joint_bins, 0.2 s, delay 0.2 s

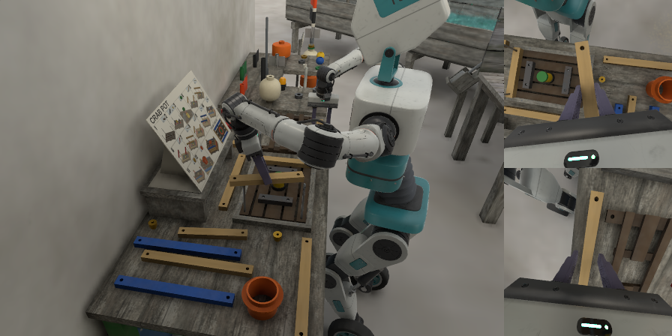R joints 105 68 -112 132 -91 81 -42, 330 -269 75, 0 0 -100, 97 25 -1, 49. L joints -31 116 35 105 129 -96 -120, 334 345 218, -30 -16 -94, -51 86 1, 31. Torso joints 314. Base. Camera -17 1189 900, 35 -74 -58, -91 -43 -1

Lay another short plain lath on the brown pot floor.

128 128 128 128 128 128 128 98 124 131 130 132 127 132 124 35 128 128 128 128
